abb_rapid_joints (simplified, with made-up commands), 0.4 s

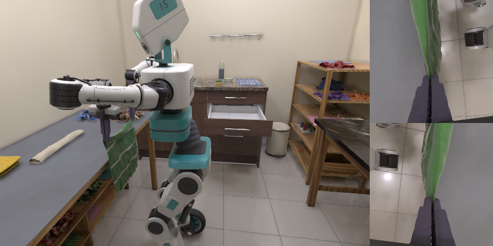R joints 106 48 -101 136 -87 83 -3, 325 -166 915, 9 -1 -100, 100 0 9, 3. L joints 107 49 -102 136 93 -82 -5, 328 164 916, 9 -1 -100, -100 1 -9, 3. Torso joints 325. Base. Camera -192 1058 1351, 14 -93 -35, -99 -15 -2
T_ROB_R: MoveAbsJ [105.9,48.5,-101.2,136.3,-87.4,83.1,-2.8], v10, fine, tool0;
T_ROB_R: g_MoveTo 2.6;
T_ROB_L: MoveAbsJ [106.9,48.8,-102.1,135.8,93.2,-81.7,-4.6], v10, fine, tool0;
T_ROB_L: g_MoveTo 2.5;
Set_torso [324.8];
Set_base [0.0,0.0,0.0];

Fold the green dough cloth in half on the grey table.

T_ROB_R: MoveAbsJ [101.7,46.5,-105.2,128.4,-96.4,78.9,-7.5], v200, fine, tool0;
T_ROB_R: g_MoveTo 0.0;
T_ROB_L: MoveAbsJ [102.6,46.4,-106.2,128.0,84.2,-77.4,-8.7], v200, fine, tool0;
T_ROB_L: g_MoveTo 0.0;
Set_base [0.1,0.0,0.0];
